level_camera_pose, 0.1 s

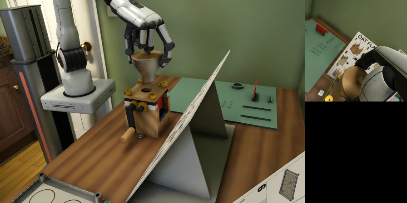R -26 219 719, 1 100 0, 91 -1 -41, 89, tips 21 8 177, 34 118 178, 9 119 178, -14 58 82, -30 58 74. Base. Camera 463, -3 46 89, 100 6 0
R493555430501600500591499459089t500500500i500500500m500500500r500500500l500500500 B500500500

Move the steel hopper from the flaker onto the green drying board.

R500554440501600500591499459074t501515500i499493500m500492499r500500499l500501498
